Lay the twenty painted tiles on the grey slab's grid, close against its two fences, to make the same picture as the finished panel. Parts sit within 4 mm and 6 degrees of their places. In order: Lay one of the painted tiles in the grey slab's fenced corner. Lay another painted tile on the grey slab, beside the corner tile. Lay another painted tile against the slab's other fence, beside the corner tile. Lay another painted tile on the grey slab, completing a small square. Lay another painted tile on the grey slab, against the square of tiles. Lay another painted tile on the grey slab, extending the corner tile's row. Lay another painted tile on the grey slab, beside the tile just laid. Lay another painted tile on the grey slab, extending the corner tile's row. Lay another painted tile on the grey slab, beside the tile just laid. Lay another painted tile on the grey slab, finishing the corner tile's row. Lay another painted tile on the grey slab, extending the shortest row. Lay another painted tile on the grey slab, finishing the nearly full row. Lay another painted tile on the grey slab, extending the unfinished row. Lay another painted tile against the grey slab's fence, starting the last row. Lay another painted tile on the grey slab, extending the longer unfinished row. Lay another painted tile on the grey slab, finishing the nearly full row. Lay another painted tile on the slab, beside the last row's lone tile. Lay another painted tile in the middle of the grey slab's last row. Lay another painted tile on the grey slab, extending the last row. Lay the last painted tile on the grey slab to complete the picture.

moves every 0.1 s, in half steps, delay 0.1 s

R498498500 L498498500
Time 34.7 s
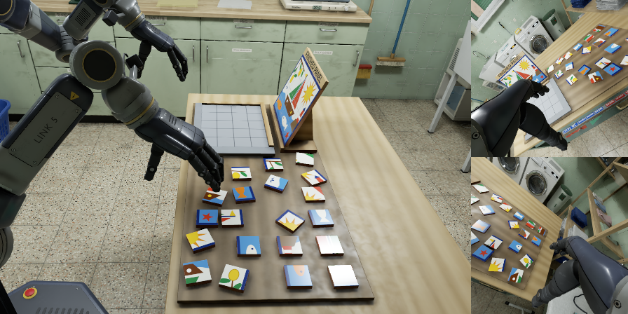C536 R483613378500600500600500501096t515488623i521606624m504606625r487607622l472604602e416609331 L457614483500600500400500500096t515512623i521394624m504394625r487393622l472396602e384611524

Le506514486
Le515534464
R498500498 Le519546448
Le521544444
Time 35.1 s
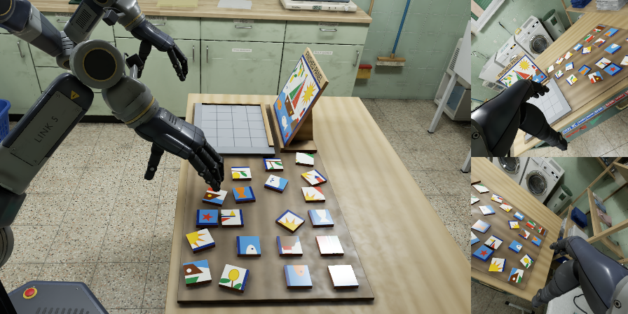C536 R483613378500600500600500500096t515488623i521606624m504606625r487607622l472604602e416609331 L457614483500600500400500500096t515512623i521394624m504394625r487393622l472396602e386617517

Le521538444
Le519534446
Le519528446
R494496496 L500496502
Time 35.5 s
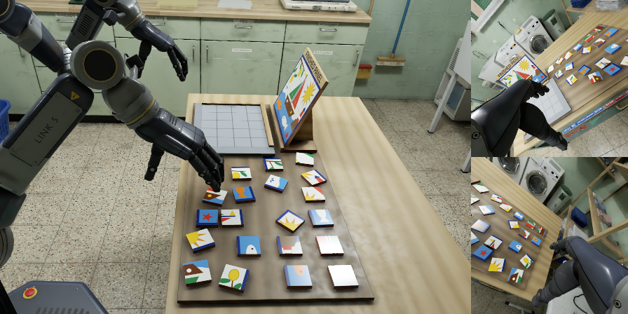C536 R484613378500600500600500500096t515488623i521606624m504606625r487607622l472604602e416609331 L457614483500600500400500500096t515512623i521394624m504394625r487393622l472396602e390624505

R490494492 L502494506
R478486480 L502506520
R463474463 L499528534
R445462445 L485562536
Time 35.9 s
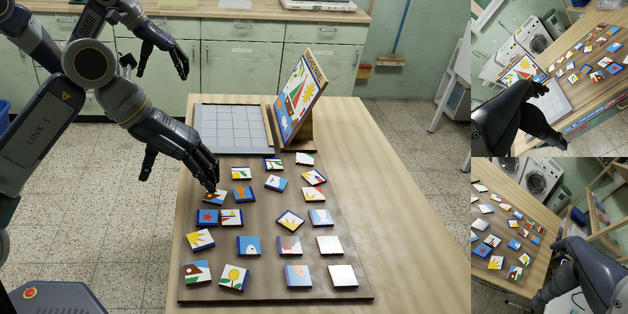C536 R479610373500600500600500500096t515488623i521606624m504606625r487607622l472604602e414610328 L457616488500600500400500500096t515512623i521394624m504394625r487393622l472396602e388626504

R431452429 L466594525
R424446419e467478437 L450612513
R422442415500500500500e454452407 L442616505
R422442415e438434395 L440614501
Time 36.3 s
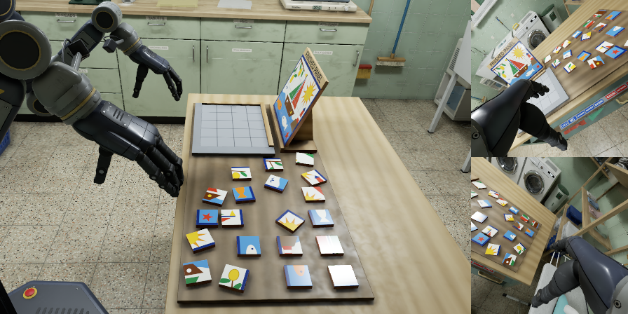C536 R464599357501600500600499500096t515488623i521606624m504606625r487607622l472604602e406605315 L448639492500600500400500499096t515512623i521394624m504394625r487393622l472396602e366639482

R422446416e422428398 L438614499
R422446418e404424406 L436614499
R422444419e386420418 L432614497e467466351
R423442421e369418434 L426614497e474458381
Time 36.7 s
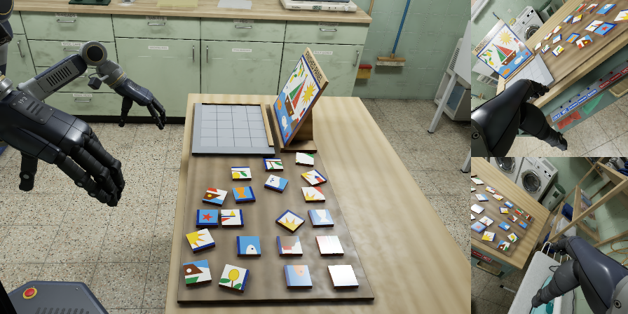C536 R445586336501600500600499500096t515488623i521606624m504606625r487607622l472604602e385589294 L433667491500600500400500499096t515512623i521394624m504394625r487393622l472396602e355636445

R423446425e361420453 L422614497e484460408
R431452435e380440476 L422612499e491468432
R445460447e422472495 L422610499e495474454
R463470461e458492501 L422608497e499482470
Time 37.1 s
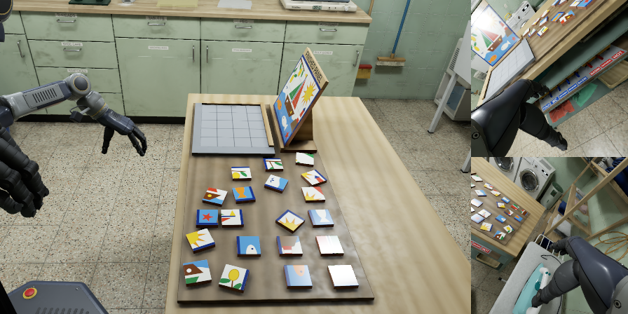C536 R433577323501600500600499500096t515488623i521606624m504606625r487607622l472604602e360577288 L418689491500600500400500499096t515512623i521394624m504394625r487393622l472396602e353629429

R478482478 L422606497e500488484
R488492490 L418604496e502496494
R494496498 L414604496e504504504
L412602496e508512514
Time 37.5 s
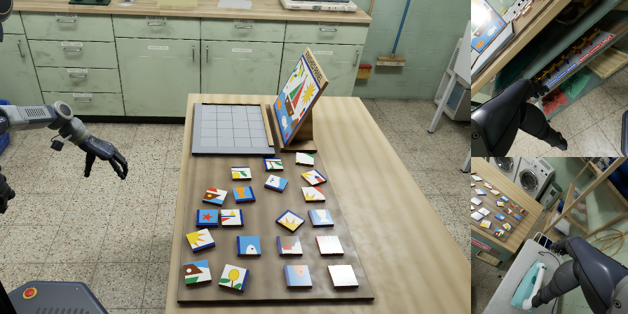C536 R430575320500600500600500500096t515488623i521606624m504606625r487607622l472604602e357577289 L400712489500600500400500499096t515512623i521394624m504394625r487393622l472396602e353628428

L412600496e510516524
R498498502 L412596496e513520534
L414592496e515524544
L422580495e517524548
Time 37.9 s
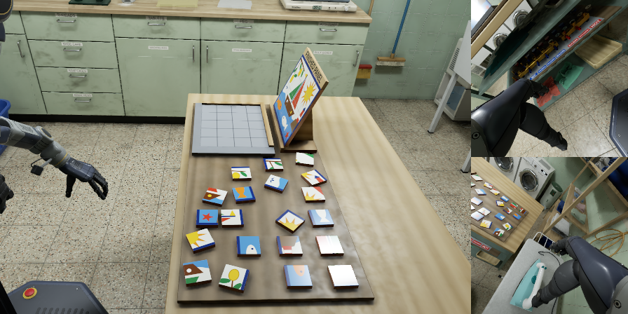C536 R430574320500600500600500500096t515488623i521606624m504606625r487607622l472604602e357577289 L381733488500600500400500499096t515512623i521394624m504394625r487393622l472396602e356632435

L436564495
L454546497
L470530497
L484514498
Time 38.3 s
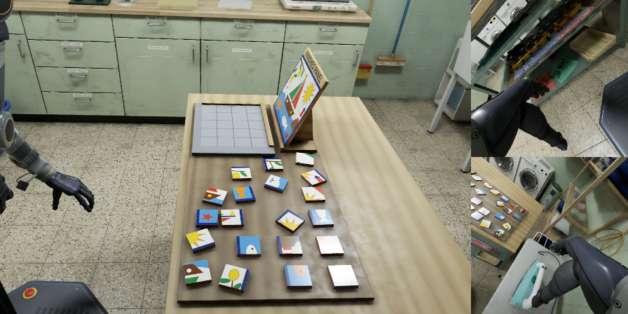C536 R430574320500600500600500500096t515488623i521606624m504606625r487607622l472604602e357577289 L370744487500600500400500499096t515512623i521394624m504394625r487393622l472396602e359636444

L494504500
hold
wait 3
R496498504
hold
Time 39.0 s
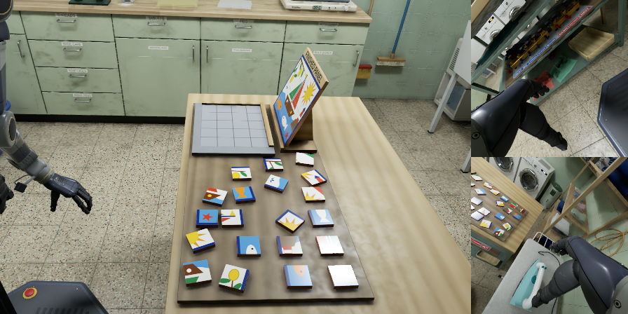C536 R430574320500600500600500500096t515488623i521606624m504606625r487607622l472604602e357577289 L370744487500600500400500500096t515512623i521394624m504394625r487393622l472396602e359636444

R498498504
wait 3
Rr500499500
Ri501500500m501500500r500480501l501492504
Ri502500500m502500500r501448487l503463506
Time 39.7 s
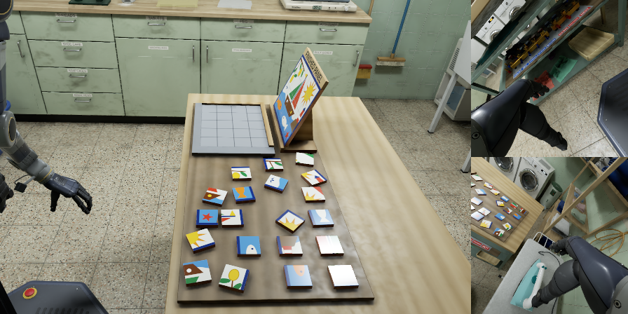C536 R430574320500600500600500500096t515488623i521606624m504606625r487602622l472603603e357577289 L370744487500600500400500500096t515512623i521394624m504394625r487393622l472396602e359636444

Rr502436457l507439486
Ri502500500r502456447l507444457
Rr502484459l505471452
Rr501498485l501495470
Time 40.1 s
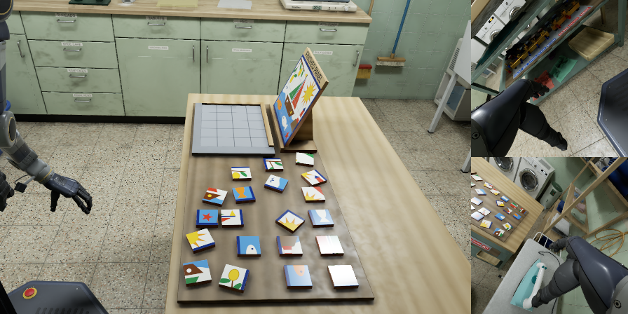C536 R430574320500600500600500500096t515488623i524605624m506606625r490540572l480538570e357577289 L370744487500600500400500500096t515512623i521394624m504394625r487393622l472396602e359636444

Rr500500498l500501492
Rr500500498l500500498
Rr500500498 B503504503
Rr500500498 B509510507
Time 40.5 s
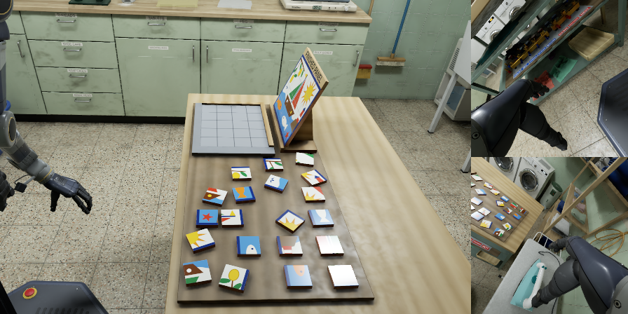C536 R430574320500600500600500501096t515488623i524605624m506606625r490540568l479538561e358577289 L370744488500600500400500499096t515512623i521394624m504394625r487393622l472396602e360636445

Rr500500498l500501499 L500502504 B516518512
B522525516
B527532521
B531537525
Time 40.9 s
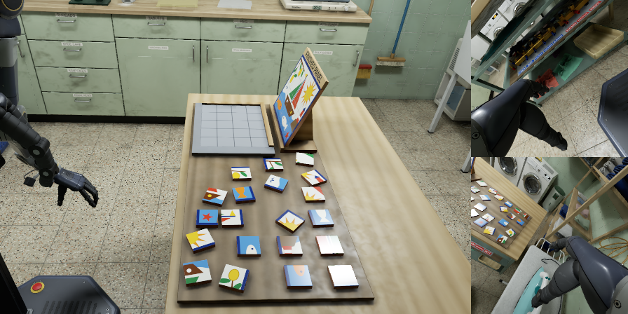C536 R443574335500600500600500505096t515488623i524605624m506606625r490540566l478539560e373577300 L375744499500600500400500495096t515512623i521394624m504394625r487393622l472396602e367636457

B535542529
B539546531
B541549533
B543551534
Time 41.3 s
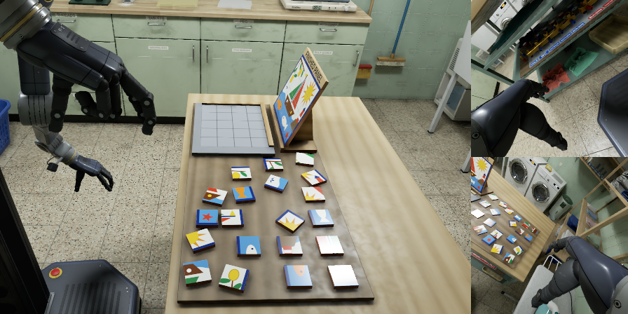C536 R466574365500600500599500515096t515488623i524605624m506606625r490540566l478539560e399577323 L383744522500600500401500485096t515512623i521394624m504394625r487393622l472396602e379636478

B544553535
B543553535
B542551535
B540549533
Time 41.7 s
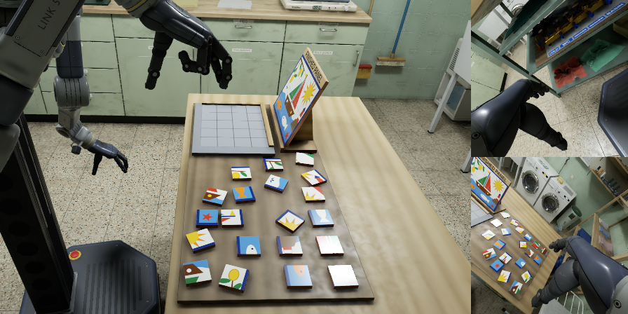C536 R490574402500600500597500525096t515488623i524605624m506606625r490540566l478539560e427577353 L390744549500600500403500475096t515512623i521394624m504394625r487393622l472396602e391636505

B538545530
B535541527
B531535525
B525530521
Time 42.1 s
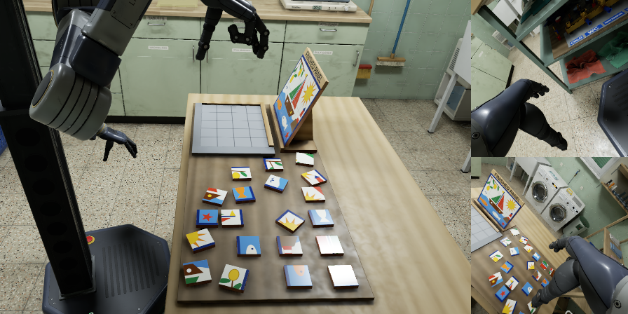C536 R505574433500600500594500533096t515488623i524605624m506606625r490540566l478539560e447577379 L394744571500600500406500467096t515512623i521394624m504394625r487393622l472396602e398636527

B519523516
B514516511
B508509506
hold
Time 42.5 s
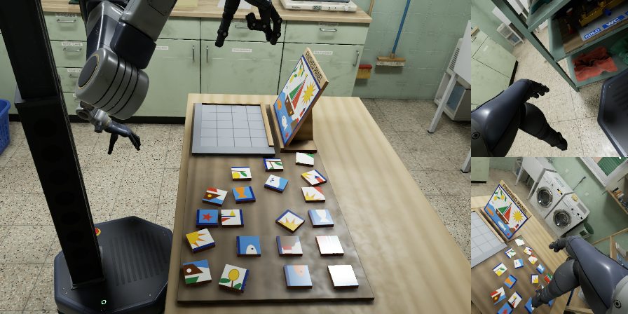C536 R511574447500600500593500537096t515488623i524605624m506606625r490540566l478539560e455577391 L394744581500600500407500463096t515512623i521394624m504394625r487393622l472396602e400636537

hold
hold
hold
hold
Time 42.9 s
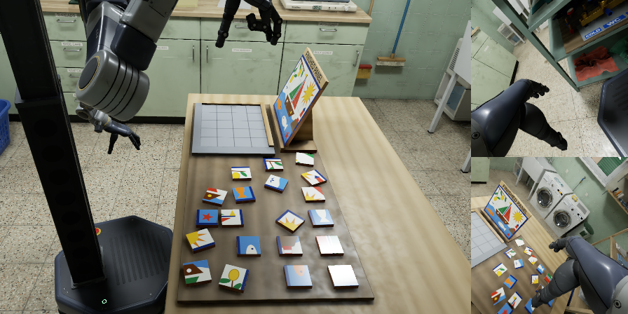C536 R511574446500600500593500537096t515488623i524605624m506606625r490540566l478539560e455577390 L394744580500600500407500463096t515512623i521394624m504394625r487393622l472396602e400636537

hold
hold
hold
hold
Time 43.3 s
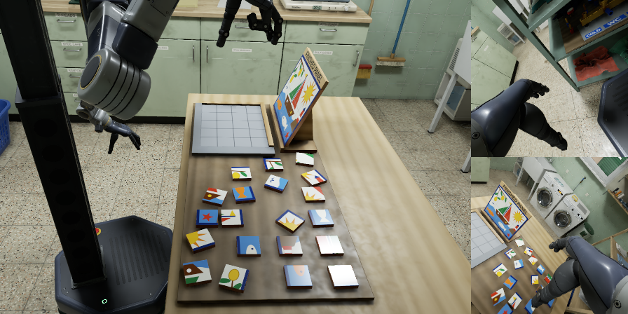C536 R511574446500600500593500537096t515488623i524605624m506606625r490540566l478539560e455577391 L394744580500600500407500463096t515512623i521394624m504394625r487393622l472396602e400636537

R497502501 L498504499
R497514503e500514500 L499514502e500514500
R497528503e500530500 L499530502e501532498
R497542501e500544500 L499544502e499544502
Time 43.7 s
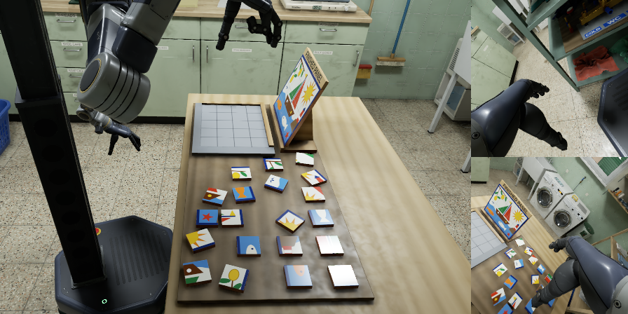C536 R511578446500600500593500537096t515488623i524605624m506606625r490540566l478539560e455580391 L394748580500600500407500463096t515512623i521394624m504394625r487393622l472396602e400640537

R499550502e497552501 L498552499e498546510
R497548501e497548501 L497550501e499544508
R497542501e500544500 L499544502e500542504
R497536501e500540500 L499538502e501540498
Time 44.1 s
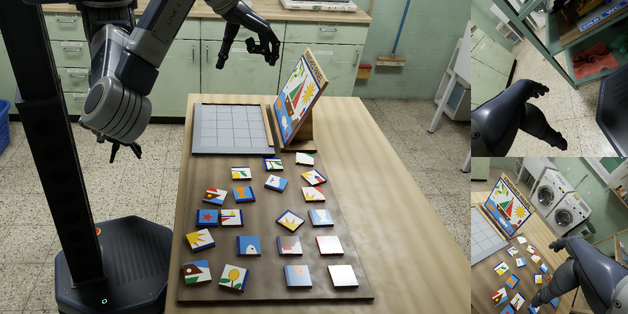C536 R511590446500600500593500537096t515488623i524605624m506606625r490540566l478539560e454591391 L394760580500600500407500463096t515512623i521394624m504394625r487393622l472396602e400649539

R497536503e500538500 L497538501e500540496
R497530503e503532499 L498532499e500538489
R497516501e504518500 L500518500e501526487
L500504500
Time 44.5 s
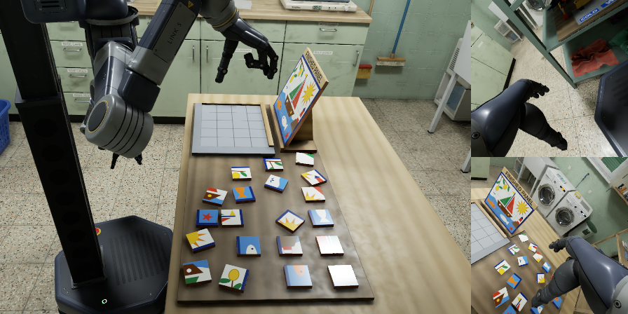C536 R511595446500600500593500537096t515488623i524605624m506606625r490540566l478539560e455598391 L394765580500600500407500463096t515512623i521394624m504394625r487393622l472396602e400657537

hold
hold
hold
R500504504500498500500
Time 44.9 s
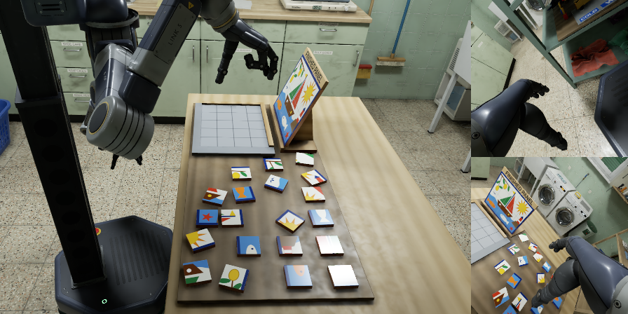C536 R511595446500600500593500537096t515488623i524605624m506606625r490540566l478539560e455598391 L394765580500600500407500463096t515512623i521394624m504394625r487393622l472396602e400657537

R503514508500492500500t500504501i500493501m500496500
R512536518500482500500t500512501i500485501m500488500
R523558529500472500500t500511501i500486501m500488500
R532582539500460500500t500513500i500489500m500488500e515566526
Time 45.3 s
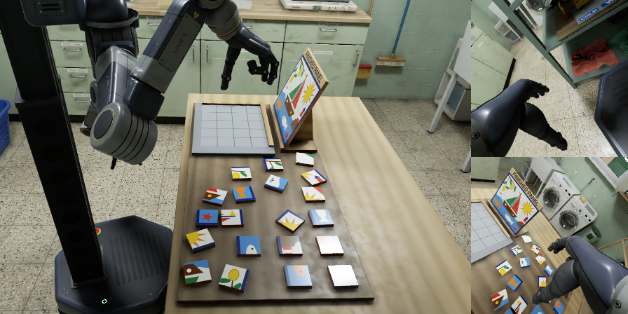C536 R514602450500600500588500548082t515497624i524592626m506597625r490540566l478539560e457605393 L394765580500600500407500463096t515512623i521394624m504394625r487393622l472396602e400657537

R537598546500452500500t500510500i500496500m500490500e512572529
R540606549501448498500t500506500i500496500m500495500e513572536
R541608552499448497500t500504500m500495500e518566540
R541608552499448497500t500507500i500497500m500498500r500500499l500500499e523554540
